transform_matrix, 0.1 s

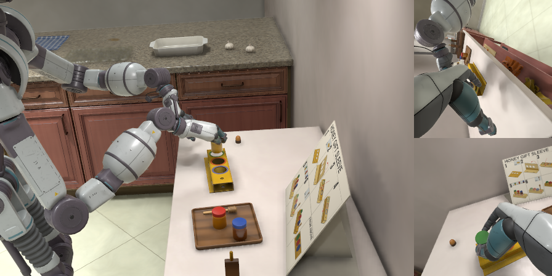R 716 -61 958, 47 53 -71, 75 -66 1, 21, tips 21 30 153, 22 87 154, 9 56 78. L 661 97 938, 66 -12 -74, 27 96 8, 74, tips 21 6 153, 22 -122 154, 9 -54 93. Camera 331 -1685 1815, 19 87 -45, 97 -25 -7
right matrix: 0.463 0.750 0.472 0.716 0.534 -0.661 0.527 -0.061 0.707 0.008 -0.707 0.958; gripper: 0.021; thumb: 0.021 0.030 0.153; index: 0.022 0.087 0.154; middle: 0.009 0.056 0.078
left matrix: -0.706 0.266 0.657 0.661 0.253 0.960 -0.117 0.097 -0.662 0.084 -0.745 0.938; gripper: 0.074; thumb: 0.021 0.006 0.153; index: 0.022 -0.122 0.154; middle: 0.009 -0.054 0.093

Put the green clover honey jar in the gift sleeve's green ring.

right matrix: 0.463 0.750 0.472 0.714 0.534 -0.661 0.527 -0.064 0.708 0.008 -0.706 0.955; gripper: 0.005; thumb: 0.023 0.053 0.147; index: 0.026 0.065 0.149
left matrix: -0.705 0.266 0.657 0.660 0.253 0.960 -0.117 0.097 -0.662 0.084 -0.745 0.939
